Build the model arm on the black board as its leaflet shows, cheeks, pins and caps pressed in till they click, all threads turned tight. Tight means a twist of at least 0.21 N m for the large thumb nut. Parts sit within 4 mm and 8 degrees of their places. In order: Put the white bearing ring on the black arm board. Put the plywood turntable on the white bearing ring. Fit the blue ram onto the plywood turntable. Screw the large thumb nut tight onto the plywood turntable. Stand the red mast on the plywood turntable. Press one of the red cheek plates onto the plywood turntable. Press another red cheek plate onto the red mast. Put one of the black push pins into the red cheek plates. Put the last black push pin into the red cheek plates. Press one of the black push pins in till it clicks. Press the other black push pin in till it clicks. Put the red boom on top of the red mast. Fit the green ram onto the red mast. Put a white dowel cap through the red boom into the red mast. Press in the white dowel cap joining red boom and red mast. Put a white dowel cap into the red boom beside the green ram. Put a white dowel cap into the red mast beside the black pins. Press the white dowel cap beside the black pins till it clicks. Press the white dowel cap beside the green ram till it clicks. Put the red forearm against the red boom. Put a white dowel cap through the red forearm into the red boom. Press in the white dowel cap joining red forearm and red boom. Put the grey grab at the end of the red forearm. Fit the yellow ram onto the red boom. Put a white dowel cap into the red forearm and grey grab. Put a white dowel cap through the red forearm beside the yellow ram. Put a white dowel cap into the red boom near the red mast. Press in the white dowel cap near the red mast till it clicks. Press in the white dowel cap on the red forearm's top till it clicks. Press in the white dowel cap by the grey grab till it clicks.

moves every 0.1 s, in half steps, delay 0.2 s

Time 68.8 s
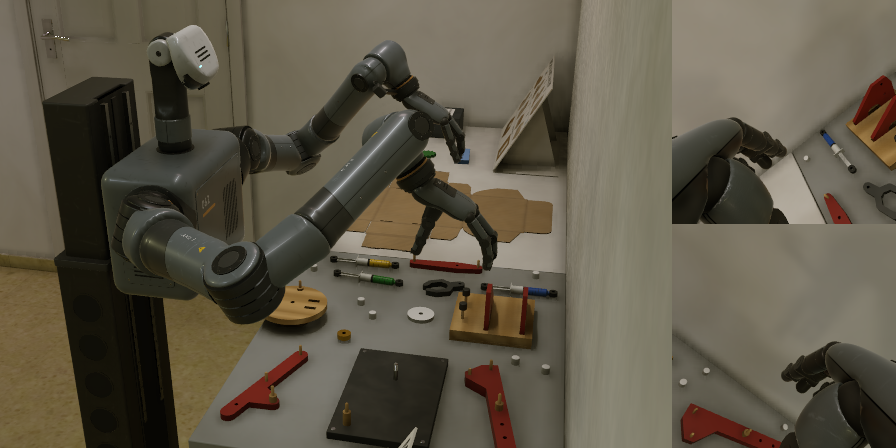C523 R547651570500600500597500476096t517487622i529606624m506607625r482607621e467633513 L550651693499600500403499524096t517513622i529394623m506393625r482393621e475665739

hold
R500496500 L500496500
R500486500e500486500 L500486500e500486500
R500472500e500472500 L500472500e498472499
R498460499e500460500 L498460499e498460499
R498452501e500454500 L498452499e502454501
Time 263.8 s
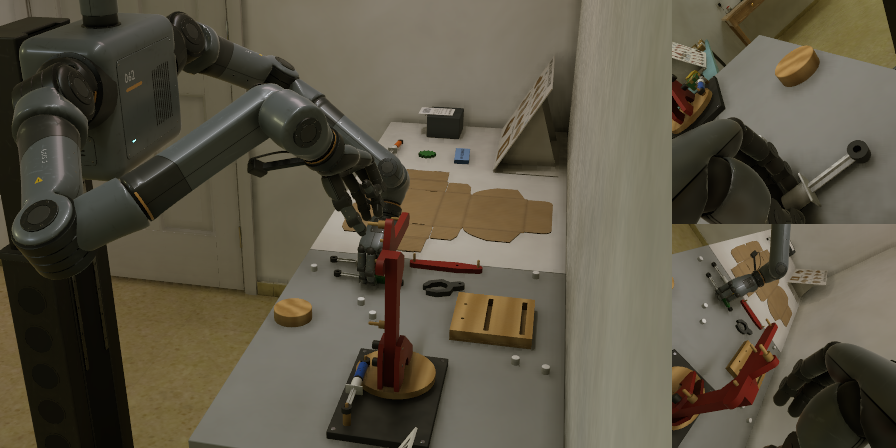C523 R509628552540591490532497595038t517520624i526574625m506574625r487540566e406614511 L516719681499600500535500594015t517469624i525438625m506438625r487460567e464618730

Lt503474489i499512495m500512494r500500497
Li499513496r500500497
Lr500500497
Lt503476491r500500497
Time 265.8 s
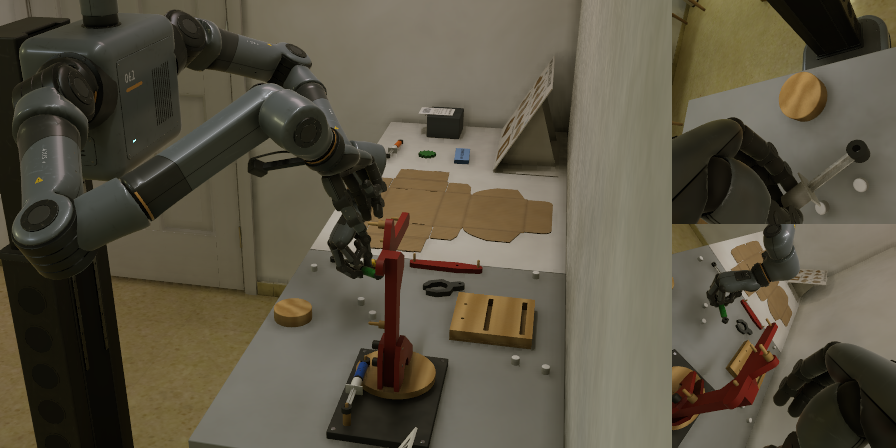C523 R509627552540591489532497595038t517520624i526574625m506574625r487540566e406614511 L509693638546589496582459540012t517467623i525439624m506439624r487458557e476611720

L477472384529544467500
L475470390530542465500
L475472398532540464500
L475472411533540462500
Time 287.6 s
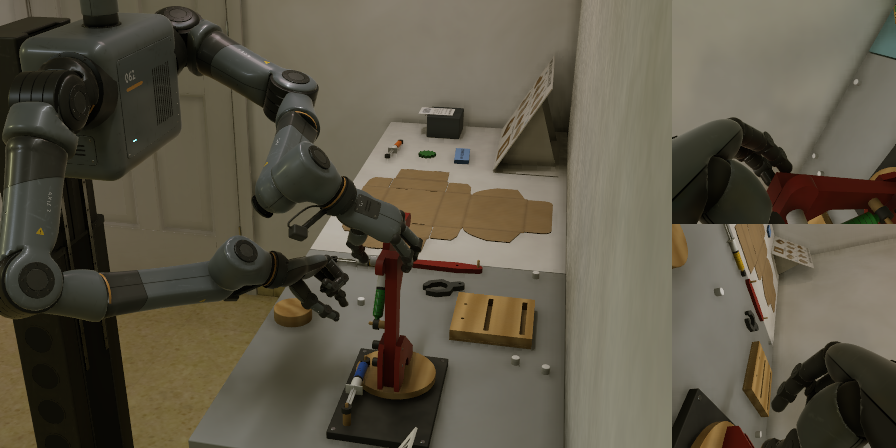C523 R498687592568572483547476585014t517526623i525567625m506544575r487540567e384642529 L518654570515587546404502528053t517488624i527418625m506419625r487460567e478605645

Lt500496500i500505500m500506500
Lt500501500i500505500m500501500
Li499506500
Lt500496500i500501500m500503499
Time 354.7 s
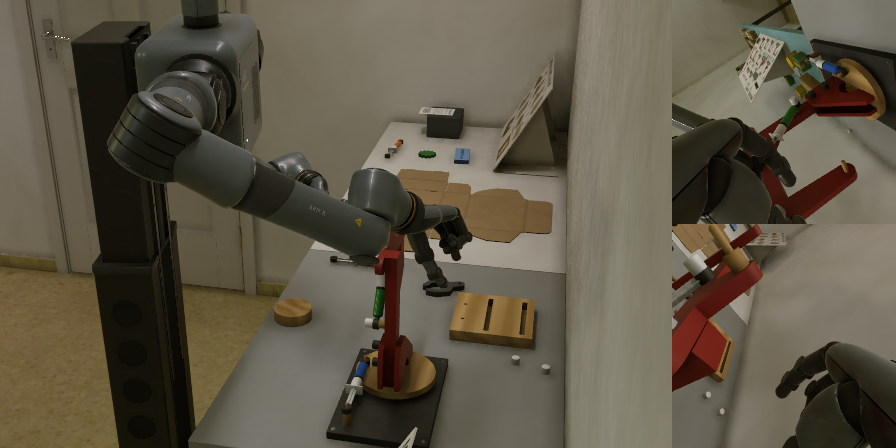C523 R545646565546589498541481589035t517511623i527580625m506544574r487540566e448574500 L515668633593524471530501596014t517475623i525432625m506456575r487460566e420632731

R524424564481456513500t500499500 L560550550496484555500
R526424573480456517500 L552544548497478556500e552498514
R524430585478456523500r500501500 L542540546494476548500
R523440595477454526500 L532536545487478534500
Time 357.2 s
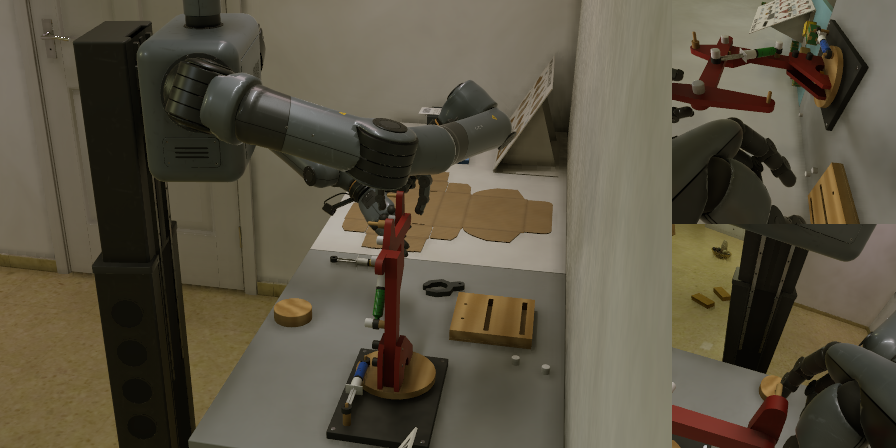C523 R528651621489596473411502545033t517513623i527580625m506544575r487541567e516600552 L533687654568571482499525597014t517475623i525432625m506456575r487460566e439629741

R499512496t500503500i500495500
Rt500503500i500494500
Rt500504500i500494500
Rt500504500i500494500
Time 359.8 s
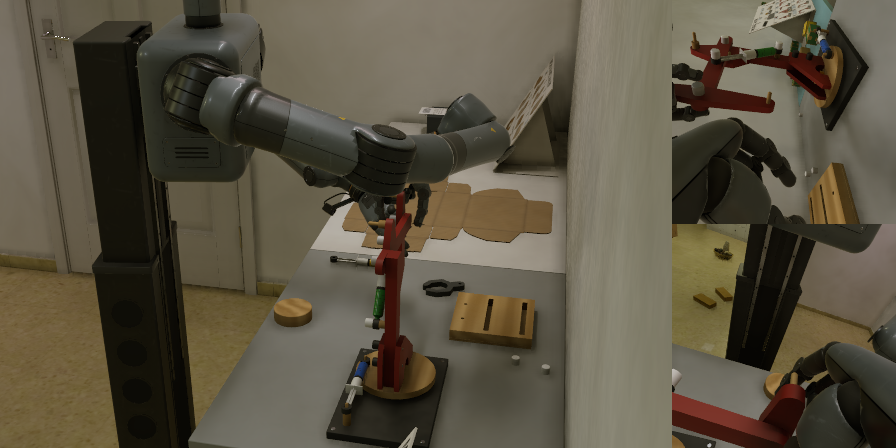C523 R528656619489596473410502544034t516512624i527580625m506544572r487541564e516603551 L533687654568571482499525597014t517475623i525432625m506456575r487460566e439629741

Rr500500501
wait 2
Lt500501501i500498501
Lt500508502i501490503m500499510
Lt500521502i502480502m500491529
Lt500531499i503470499m500463545
Lt500530497i503473496m500442538
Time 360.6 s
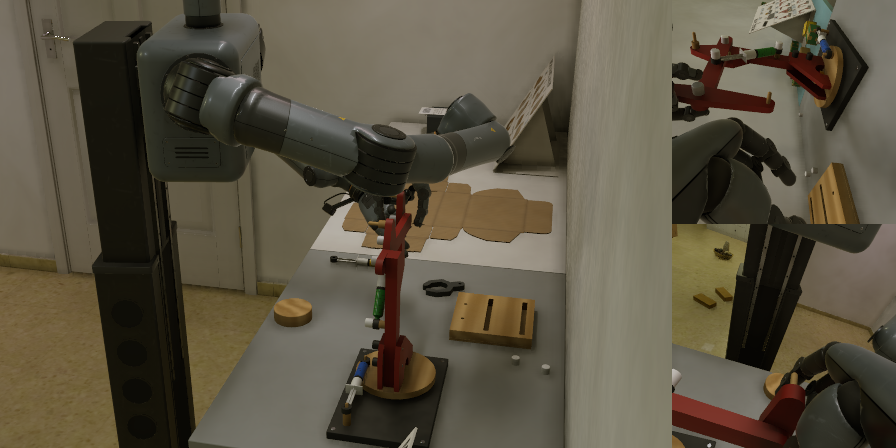C523 R528656619489596473410502544035t517511623i527581625m506544575r487541566e516603551 L533687654568571482499525597018t517477624i526428626m506456577r487460566e439629741

Li502482496m500453519
Lm500472503
Lm500487499
hold
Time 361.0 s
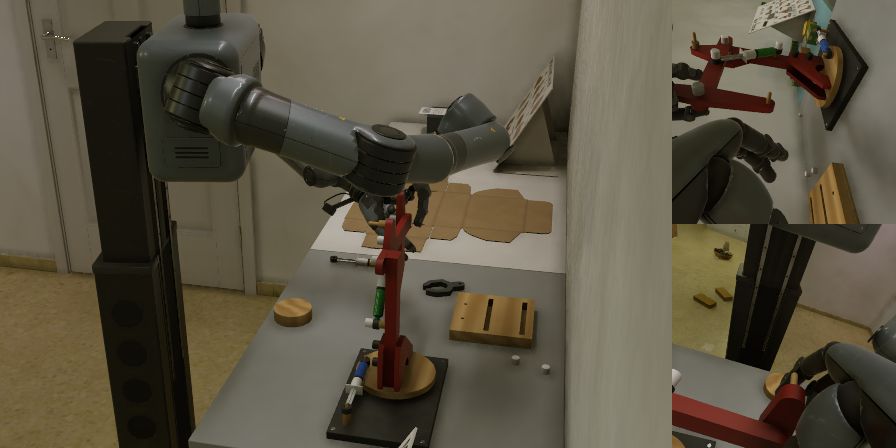C523 R528656619489596473410502544035t517511623i527581625m506544575r487541566e516603551 L533687654568571482499525597095t517511622i529396624m506402625r487460566e439629741

Lm500496500
hold
R499490502 L504502501501500502500t500495501i500505501m500506500
R501468504 L511506504503500505500t500490502i499510501m500512500
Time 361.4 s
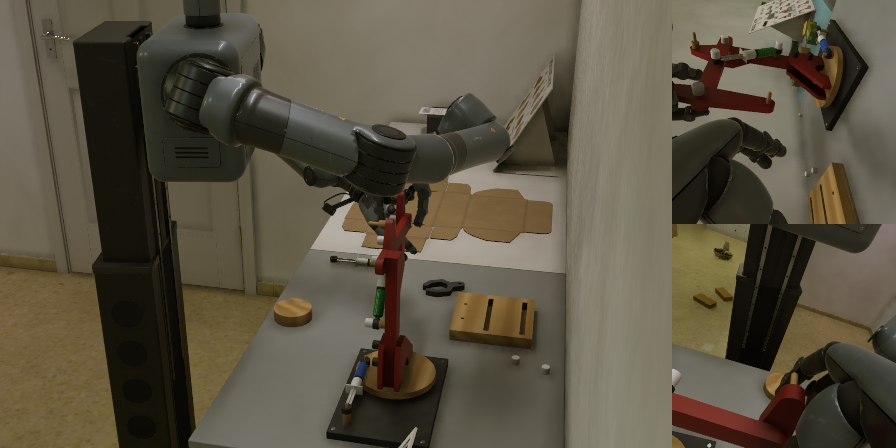C523 R528656619489596473410502544035t517511623i527581625m506544575r487541566e516603551 L533687654568571482499525597096t517513622i529394623m506393624r487460566e439629741

R504442507501502498500 L517510505503500509500t500489501i499511501m500512500
R506418506501506498500 L523514507504498514500t500487500i499513500m500513500
R511410485501516498500e501446471 L529518507507498519500t500488500i499512500m500512500
R520418443502536492500e479446425 L533522508508498521500t500487500i499512500m500512500
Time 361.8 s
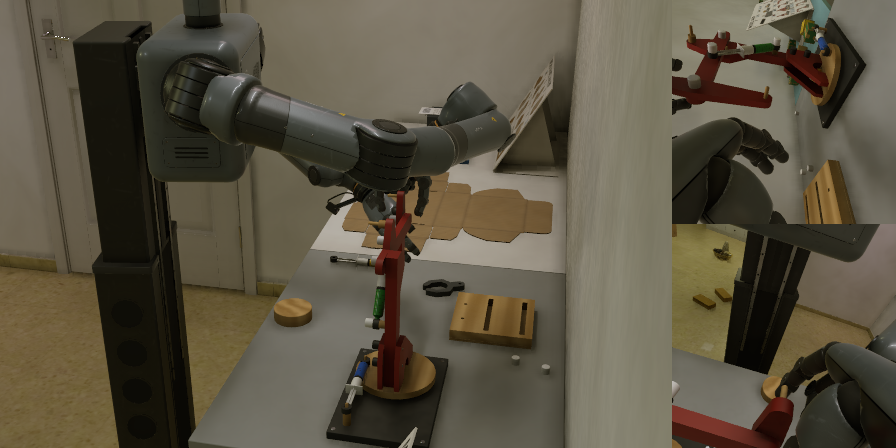C523 R528649620489596473411503545035t517511623i527581625m506544575r487541566e516600551 L535689654565574484498523597084t517504624i528403625m506403624r487460566e442629741

R524434407505550491500e454460392 L537524509510498522500t500486500i499512500m500512500
R523454386506552494500 L541522509509500524500t500487500i499512500m500512500
R521470377505552497500 L543522511509500526500t500489500i499511500m500512500
R521480379502552499500 L543520517509498524500t500493500i500505500m500505500
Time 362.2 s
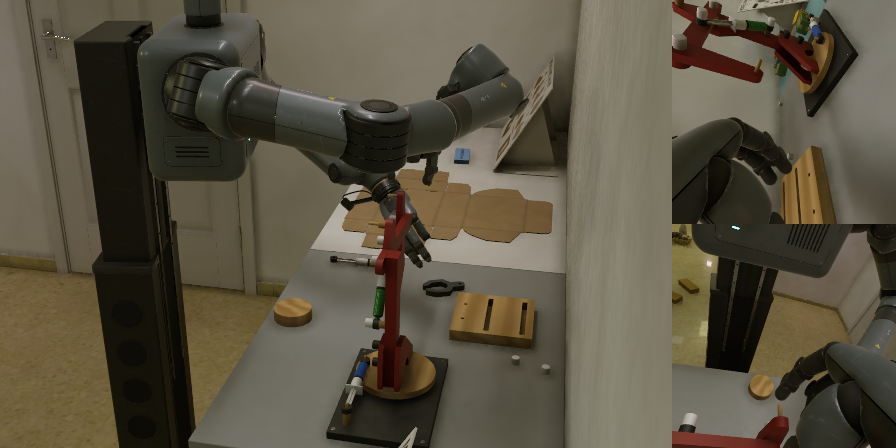C523 R533630607488597479428506569035t517511623i527581625m506544575r487541566e508588530 L543695657551585490493516598050t517486623i527420625m506420624r487460566e459628742

R518488380502554501500 L543518524507498523500t500498500i500504500m500504500
R510496378502558501500 L544516528505498525500t500498500
R504506378502560501500 L541516529503496524500i500503500m500502500
R496518384499560502500 L539514529503496524500t500499500i500501500
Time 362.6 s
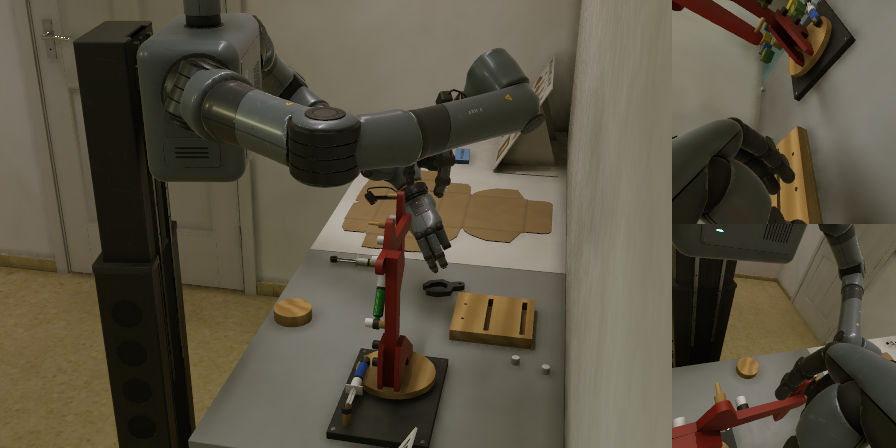C523 R537626583483598486457505590035t517511623i527581625m506544575r487541566e493585515 L551699660536593495490509599034t517478624i526428625m506428624r487460566e470625741

R482534396498562499500 L537514528502496526500
R465550410496562493500 L534518527501496525500i500499500
R449562420496560486500 L526522525499496523500
R439566427497554476500 L518524516500496519500
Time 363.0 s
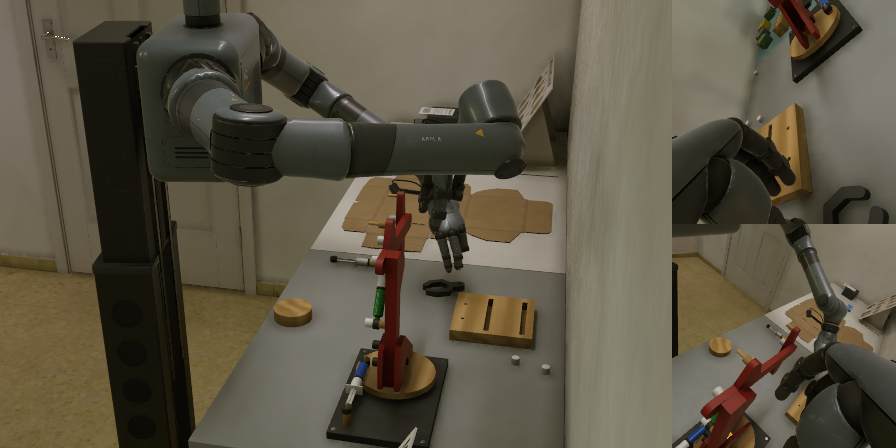C523 R535632555479598497509505599035t517511623i527581625m506544575r487541566e462575501 L560704668516599498486504599031t517477624i526430625m506430624r487460566e484623736

R442560430496546472500 L514524510502496515500
R460542433498538479500 L510522507502496513500
R479524447500528487500 L508518507501498509500
R493512469500514494500
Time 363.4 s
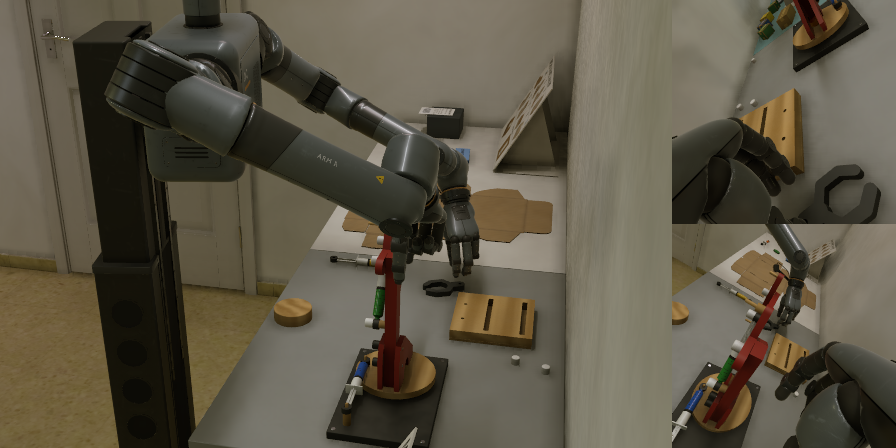C523 R524644541493600500544503590035t517511623i527581625m506544575r487541566e443558504 L563709671503600499483502598031t517477624i526430625m506430624r487460566e489625732

R500504487501504498500
R499502498500502500500 L500500500
R498500501
hold
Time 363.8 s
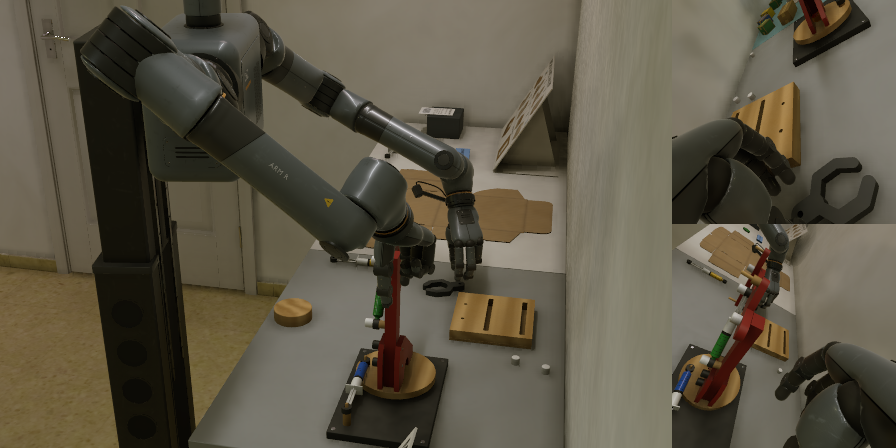C523 R522647533499600500556500583035t517511623i527581625m506544575r487541566e438552508 L564711671499600499482501598031t517477624i526430625m506430624r487460566e490626730

hold
L498518499t500498500i500501500
L498534499t500494499i500503499m500502499r500500499
L498536499t500499500i500501500m500501500r500499500
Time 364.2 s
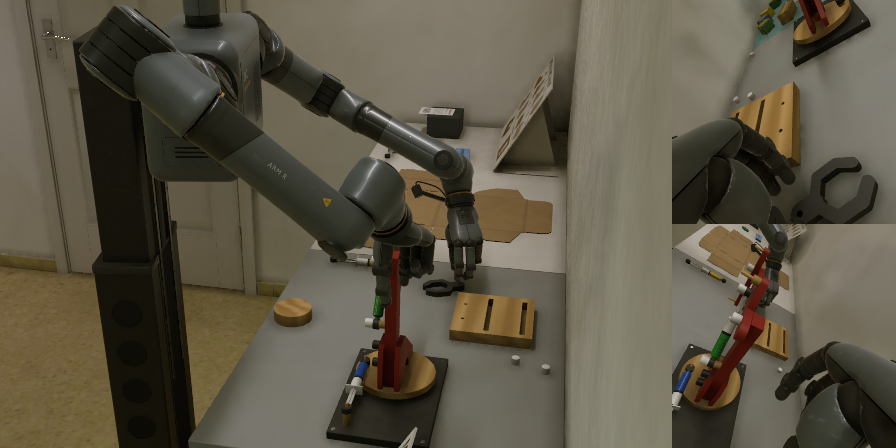C523 R521647533499600500556501583035t517511623i527581625m506544575r487541566e438552508 L564711672499600499482501598031t517477624i526430625m506430624r487460566e490626730

L500528500t500496499i500502499m500503499r500500499
L500516500t500501500i500499500m500499500r500500501
Lt500496500i500501500m500501500r500500499
Lt500496499i500501500m500501500r500500497
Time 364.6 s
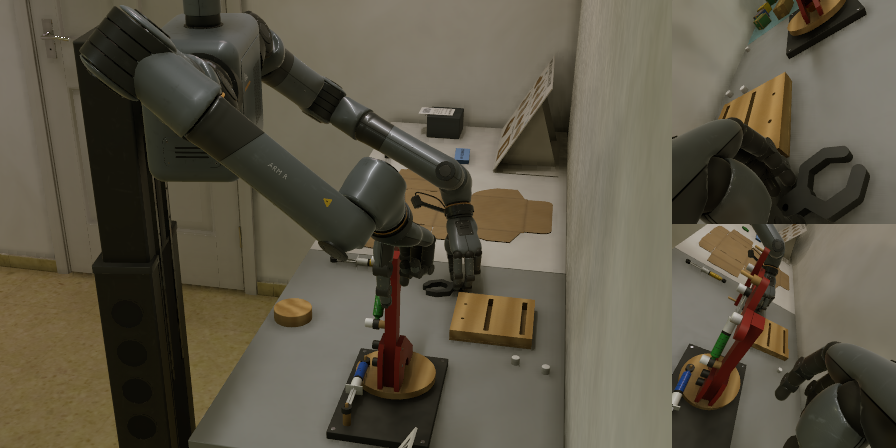C523 R521647533499600500556501583035t517511623i527581625m506544575r487541566e438552508 L564718671499600499482501598026t517474623i526431624m506431624r487459566e491629727

Li500502500
Lt500504501i500500501m500500501r500500502
Lm500499501
Lt500501501i500501500m500501500
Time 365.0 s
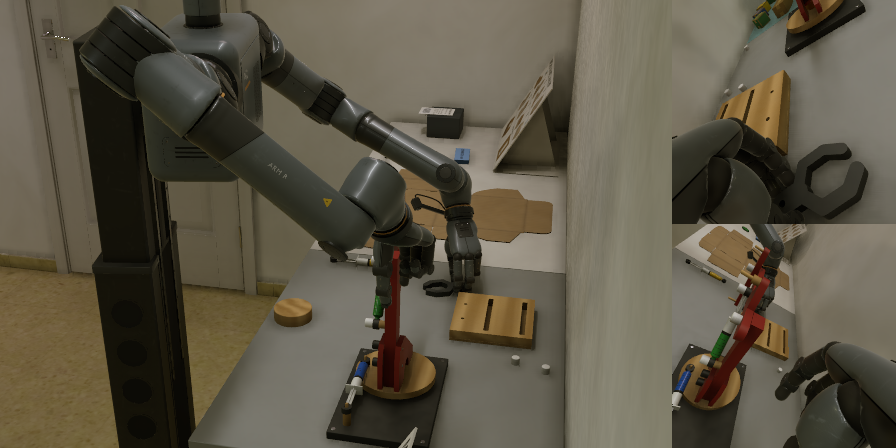C523 R521647533499600500556501583035t517511623i527581625m506544575r487541566e438552508 L564719671499600499482500598021t517470622i525433624m506433624r487460563e491629726

Lt500496500i499506500m500505500
L500502500t500494500
L500500500i499505500m500505500
Lt500499500i500502500m500501500
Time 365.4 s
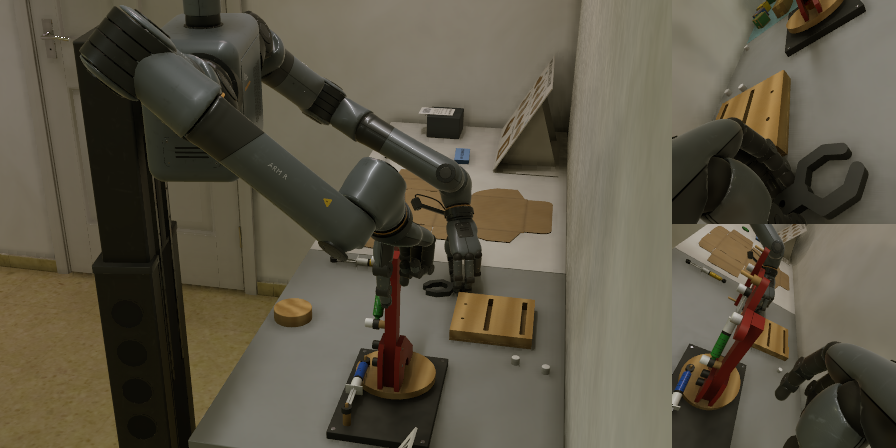C523 R521647533499600500556501583035t517511623i527581625m506544575r487541566e438552508 L564719671499600499482500598020t517472624i525435625m506435625r487460567e491629726

Lt501490497i499506498m500504498r500500499
Lt502480493i499511496m500508496r500500497
Lt503474490i499514495m500512495
Lr500500497
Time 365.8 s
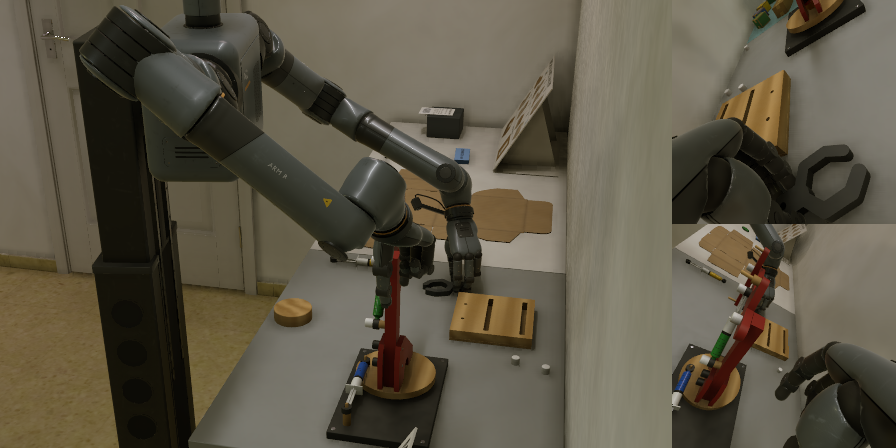C523 R521647533499600500556501583035t517511623i527581625m506544575r487541566e438552508 L564719671499600499482500598018t517471624i525436625m506436625r487460567e491629726

Lt502482494i499511497m500508497r500500497
Lt502483495r500500497
Lr500500497
Lr500500497
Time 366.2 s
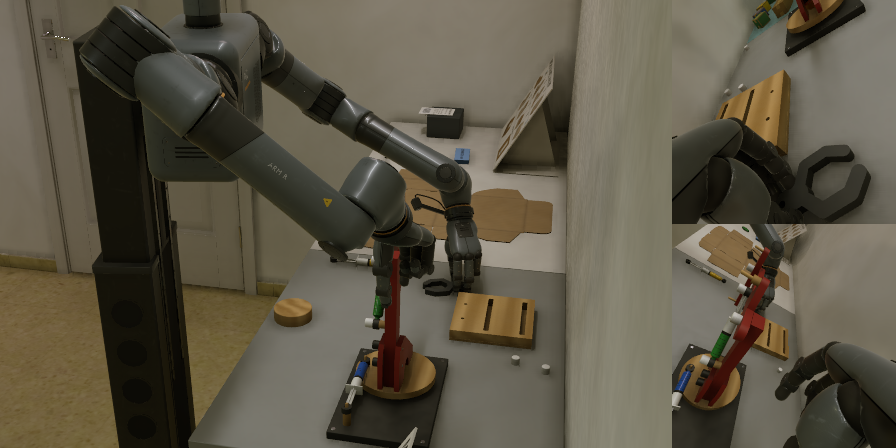C523 R521647533499600500556501583035t517511623i527581625m506544575r487541566e438552508 L564719671499600499482500598016t516469623i525437625m506437624r487459562e491629726

L500496500
L500480500t503482494r500499497
L498458499499500498500
L488438490495504482500
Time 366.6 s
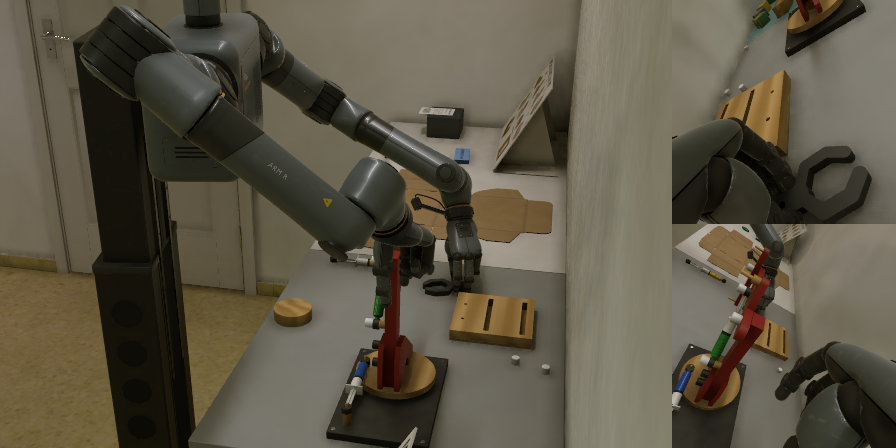C523 R521647533499600500556501583035t517511623i527581625m506544575r487541566e438552508 L564718671499600499482501598016t516470623i525437625m506437624r487459559e491629727

L472424477492508466500r500499499
L447426461488512457500t503481494i499511496e431470562
L429434447486514450500t503478493i499513496m500510496r500499499
L413446442485514447500t504476491i499514495m500511495
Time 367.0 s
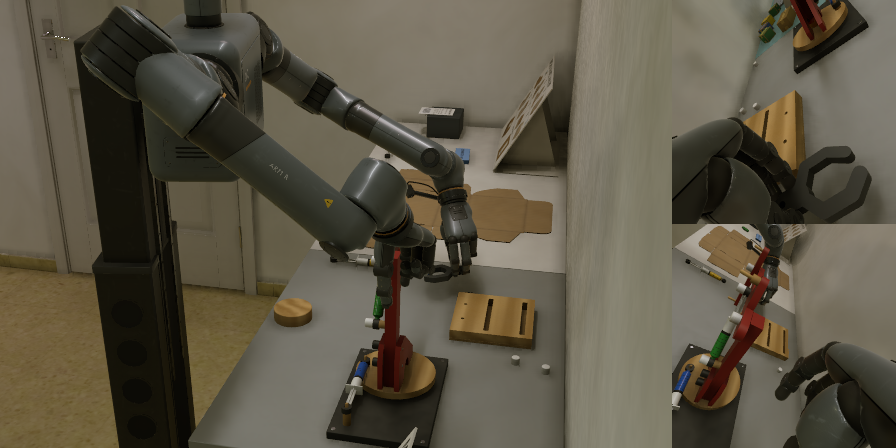C523 R521647533499600500556501583035t517511623i527581625m506544575r487541566e438552508 L560704668517598495487508599016t517469623i525437625m506437624r487458557e480623739

L405454441485514447500t504475491
L401462442485514447500
L398468444487512448500
L396476443489510446500
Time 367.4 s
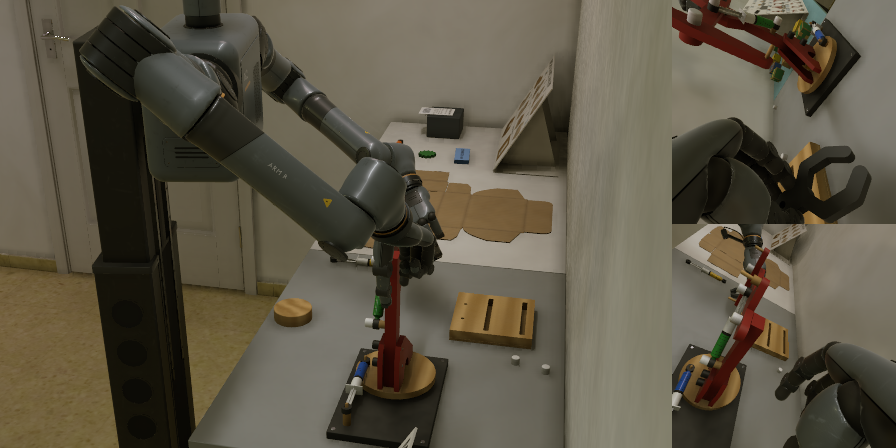C523 R521647533499600500556501583035t517511623i527581625m506544575r487541566e438552508 L542691655552583481503520598015t517469623i525437625m506437624r486457556e458623745

L399480442492508443500
L402486436495506440500
L410494432498504439500
L429502432502502440500
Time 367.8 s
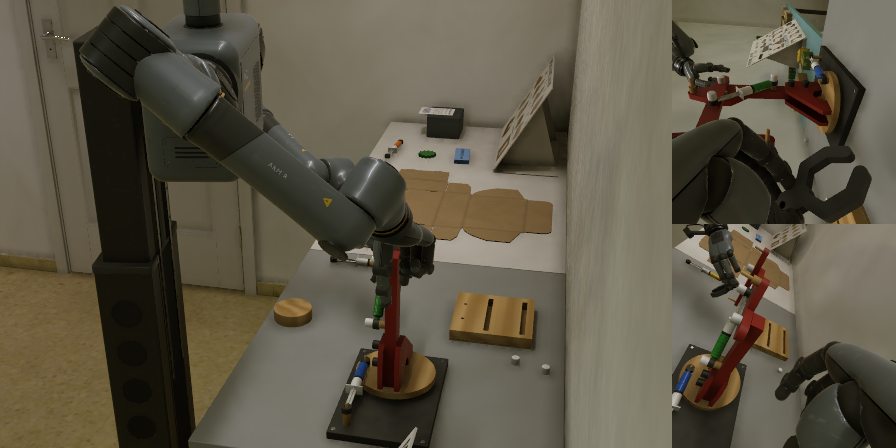C523 R521647533499600500556501583035t517511623i527581625m506544575r487541566e438552508 L521684642579554472519523596015t517469623i525437625m506437624r486457556e429631736

L454506433503500442500e455534436
L492506439503498451500e492542443
L524506451502498461500t504478492i499513495m500509496e519546451
L535504469501500477500t503482494i499510496m500507497
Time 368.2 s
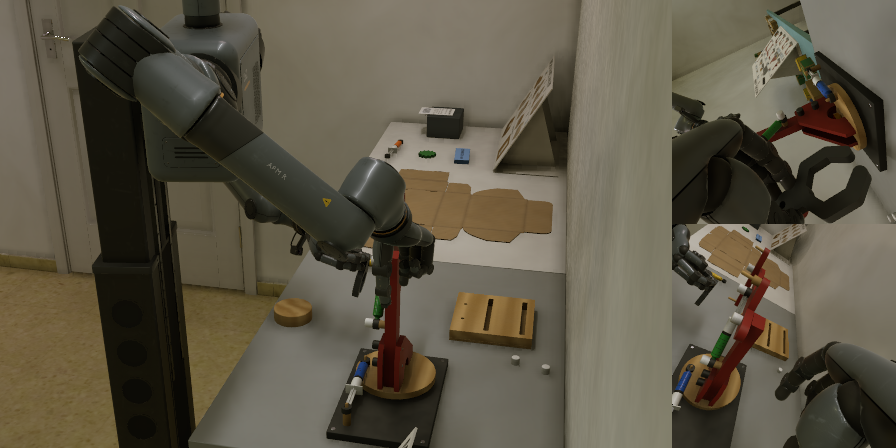C523 R521647533499600500556501583035t517511623i527581625m506544575r487541566e438552508 L509683629594519471527512596015t517469623i525437625m506437624r486457556e417636725

L531502487i499510497
L520500496
Li499511497
hold
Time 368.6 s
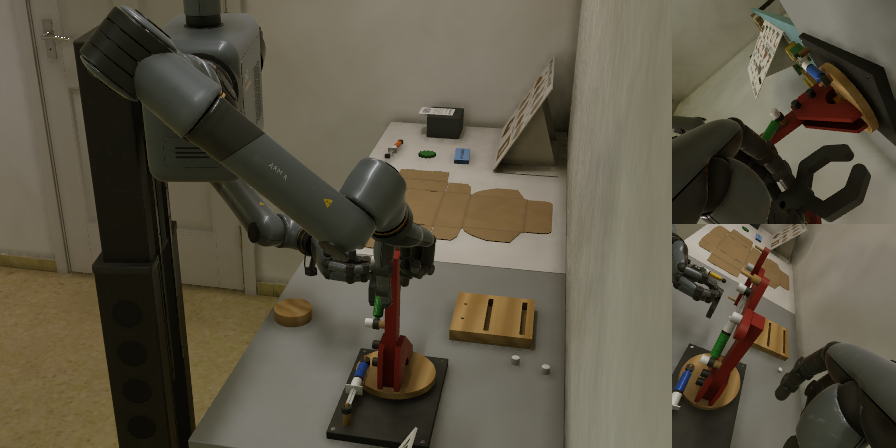C523 R521647533499600500556501583035t517511623i527581625m506544575r487541566e438552508 L515683621596501473527506596016t517469623i525437625m506437624r486457556e422644718

hold
hold
L502500501
L506500500
L509500499502500501500
